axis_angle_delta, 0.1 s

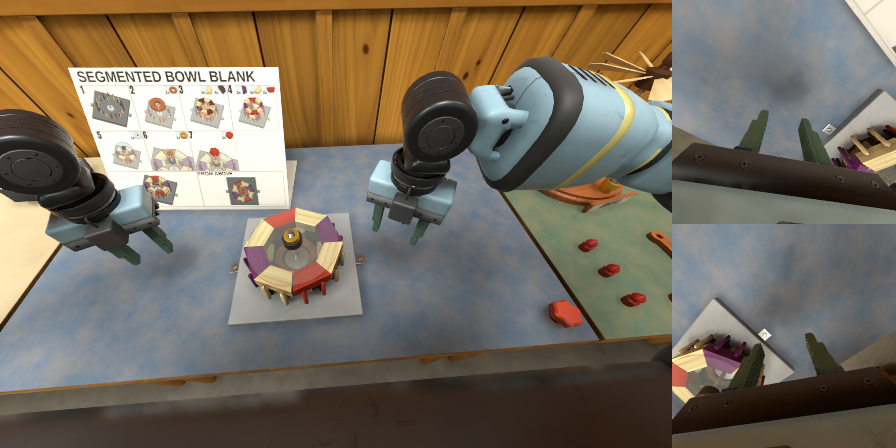R 446 -127 114, 1 1 -100, -48 -88 -1, 58. L 448 308 90, 0 0 -100, 38 -93 0, 43. Base. Head -4 53. Camera 206 -5 458, 60 -4 -80, -7 -100 0

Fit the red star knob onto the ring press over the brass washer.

right position: -1.4 -5.8 -1.2; rotation: -0.25 0.57 0.78 0.9
left position: 0.0 0.0 0.0
base: 0.0 0.0 0.0
head: 0.1 -0.1
